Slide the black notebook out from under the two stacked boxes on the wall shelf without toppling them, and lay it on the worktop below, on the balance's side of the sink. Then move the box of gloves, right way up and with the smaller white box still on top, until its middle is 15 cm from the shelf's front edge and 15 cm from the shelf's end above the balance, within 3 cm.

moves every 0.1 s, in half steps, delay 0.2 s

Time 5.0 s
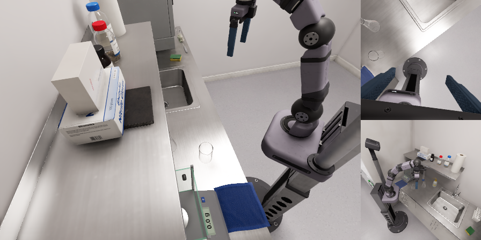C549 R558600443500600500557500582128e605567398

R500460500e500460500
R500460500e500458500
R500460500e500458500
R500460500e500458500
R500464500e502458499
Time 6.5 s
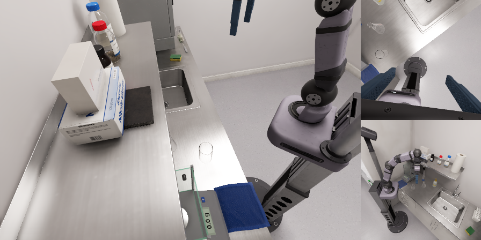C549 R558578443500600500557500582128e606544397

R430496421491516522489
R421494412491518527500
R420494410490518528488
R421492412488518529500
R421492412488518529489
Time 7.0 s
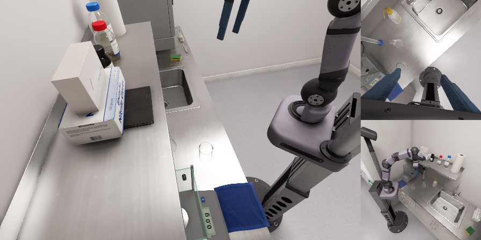C549 R541577424481598495566517573090e610542390

R421492412486518530500
R420490413486516530488
R420488413485516532500
R420488413483516533488
R422488414482516531500
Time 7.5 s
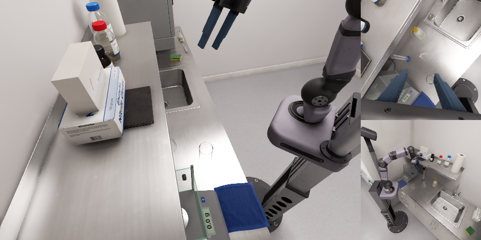C549 R519575400454588490569543558066e617540384

R420488415482516531488
R420488415482516531500
R421490417481514532500
R425490419479512533500
R427490423479512533500
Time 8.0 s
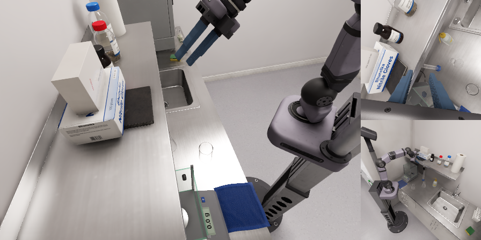C549 R500572379432572486562567541042e622540382

R426492426478510532500
R428494429478506532500
R431500432478504532500
R436504436477504530500
R450508451482502523500
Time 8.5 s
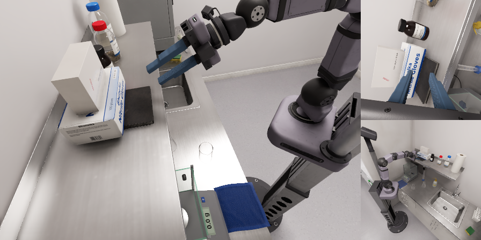C549 R478570356411542482540590517042e617540381

R467512467489500517500
R485506483
hold
R501498497500500500500
hold
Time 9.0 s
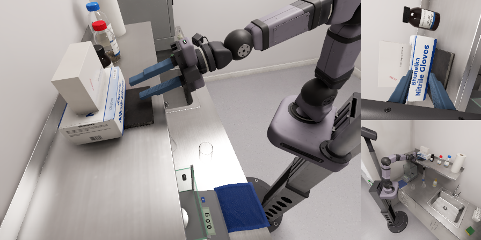C549 R468572347406526479526597506042e608542379

R495502498500500500500
R481508489500498504500
R468514481497498508500
R468524481497498508500
R476528488
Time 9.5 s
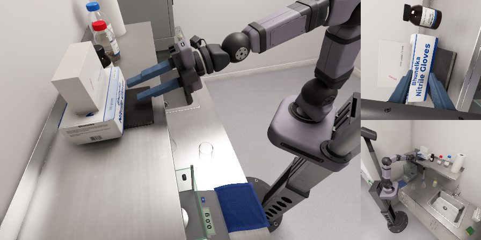C549 R466573346406525478524597506042e606542378

R492518493501498497500
R503514496503498487503
R510514497506500477503
R516514496507500470504
R519514497509498469500
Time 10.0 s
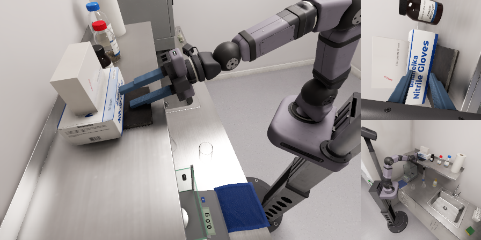C549 R461576343405523477522597505043e600543377

R516516496509498469505
R513516495508498467500
R516518496508500467508
R521516496507498470500
R523520497509498469509
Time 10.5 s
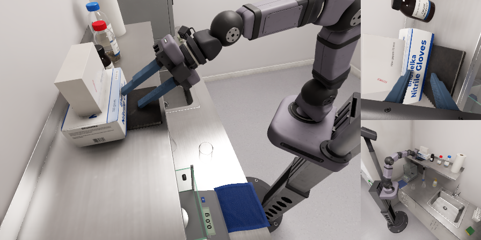C549 R465576342415548478547588512050e599544376

R521518496509498469500
R522522495508498467506
R522520495506498472500
R515520494506498481500
R509518495503498487500
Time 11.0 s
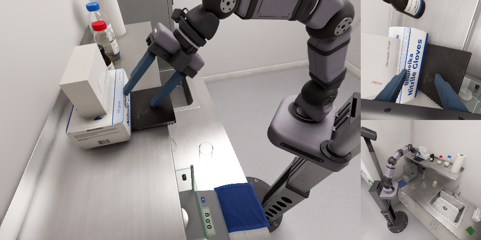C549 R471575341430569482567572518071e590548373

hold
hold
R509504500500500500491
R512494501498500505485
R509488500496500513500
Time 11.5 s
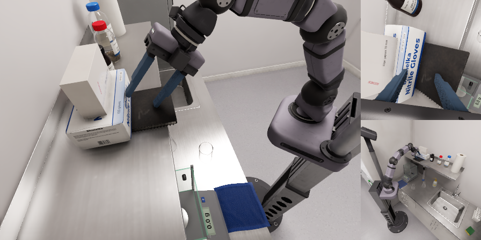C549 R473576341435574482571567519070e587550372

R500484500492500524496
R491494500492500529500
R486498498491500531495
R482500496491500531500
R485500497491500531497
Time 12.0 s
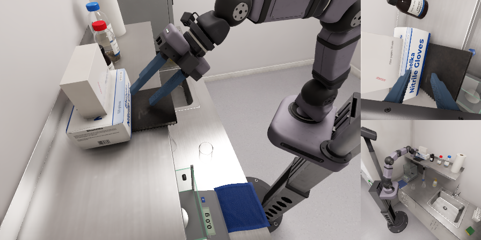C549 R472574341422559479557581515046e599544375

R487500497492500529500
R487504497494500523500
R490512498497500515500
R493520499
R497514499502500495500
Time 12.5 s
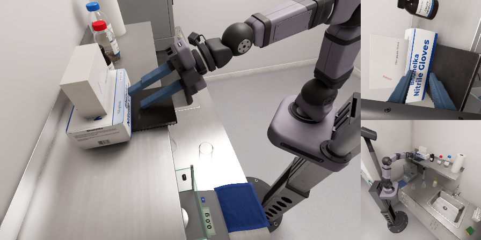C549 R468575340410536476535593509043e605542377

R502510499503500485507
R507510496507498474500
R514508497510498466513
R516514496510500463500
R512516496510500466506
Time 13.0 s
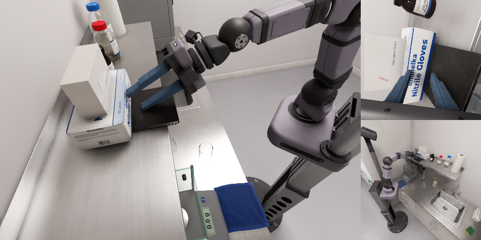C549 R469575340414546476544589512055e603543377

R509514495508498471500
R510516497506498477500
hold
R504512498501500493500
R502510499
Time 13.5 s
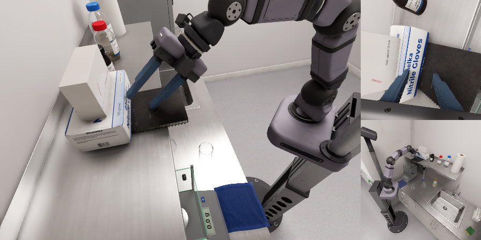C549 R472576339428567480564575518060e595546374

hold
R504508498
R510496502500500500500
R523482506499500503497
R551478517498500505500
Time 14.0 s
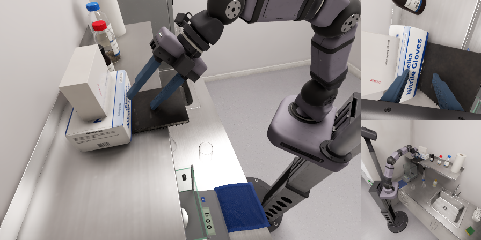C549 R472576339429567480565574518060e594546374

R577484528497502508493
R592492536497502508500
R593500538497502508500
R575520529497502513500
R550540519496502518500
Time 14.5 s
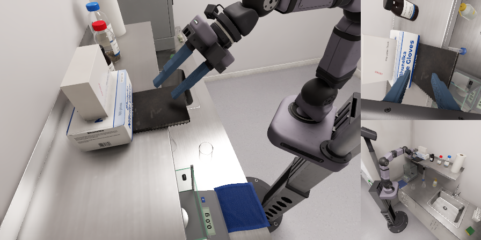C549 R488572345424562479560578516054e613541379

R520558508493500526500
R496562500491500531494
R479542495490500534500
R473516491490500534495
R471504492490500534500
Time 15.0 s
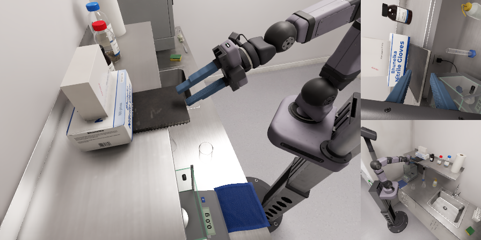C549 R498584349411540477539592510048e633541385

R472498494490500534495
R477498494493500530500
R479500495493500526497
R485498497495500521500
R490498498497500515500
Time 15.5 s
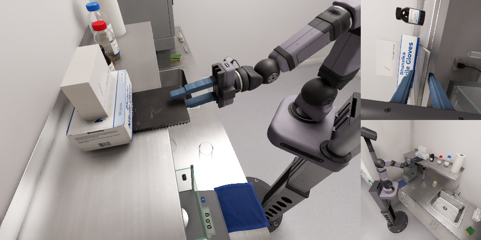C549 R491585347404510475509600503035e624540382

R495498498497500508500
hold
hold
hold
R500500500500500500465
hold
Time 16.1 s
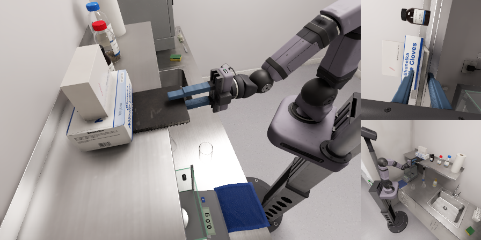C549 R489585346403500474500600500035e617540380

hold
hold
R500492500501500497500
R498484501503500492500
R497476499502500486500
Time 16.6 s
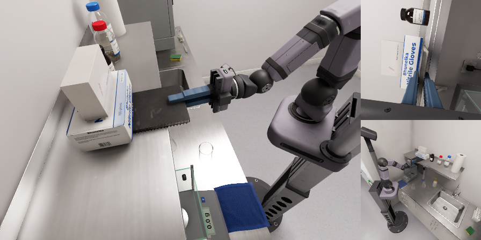C549 R489585346403501474501600500013e617540380

R497470499503500483500
R497472499503500483500
R500474500502500486500
R510476502503500487500
R521474505502502486500
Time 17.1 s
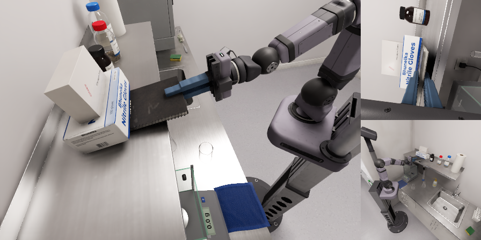C549 R488578346405518475517598504013e624540382

R534466510503502480500
R545458513506500472500
R546452515506502468500
R540452513506502468500
R534458510506502472500
